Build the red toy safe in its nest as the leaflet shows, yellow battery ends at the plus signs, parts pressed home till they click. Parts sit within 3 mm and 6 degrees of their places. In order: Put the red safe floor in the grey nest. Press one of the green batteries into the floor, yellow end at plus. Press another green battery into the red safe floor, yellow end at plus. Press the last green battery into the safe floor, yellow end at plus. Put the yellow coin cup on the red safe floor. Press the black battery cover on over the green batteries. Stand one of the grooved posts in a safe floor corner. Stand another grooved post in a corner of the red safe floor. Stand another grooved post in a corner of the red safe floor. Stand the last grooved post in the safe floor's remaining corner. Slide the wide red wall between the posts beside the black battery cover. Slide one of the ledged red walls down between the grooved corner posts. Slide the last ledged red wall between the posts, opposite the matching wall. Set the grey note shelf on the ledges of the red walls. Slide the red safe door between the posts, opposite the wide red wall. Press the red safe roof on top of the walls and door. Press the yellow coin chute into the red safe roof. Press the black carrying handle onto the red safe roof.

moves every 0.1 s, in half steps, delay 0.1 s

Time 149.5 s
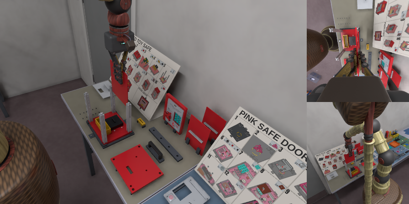C540 R476610423499600500581500558003e408486364

R499524497
R498524496
R498524496
R499524497
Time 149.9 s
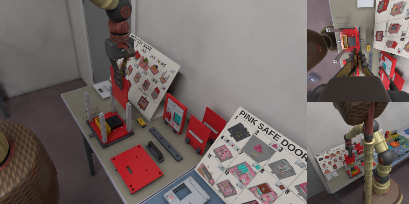C540 R476617423500600500581500558003e410488367

R499526497
R499526497
R498524496
R498524496
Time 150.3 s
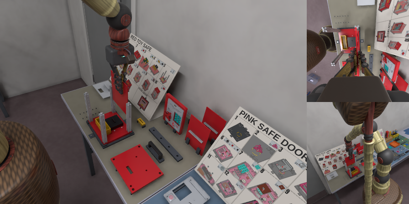C540 R476623423499600500581500558003e413490369

R498524496
R499524497
R499524497
R499524497
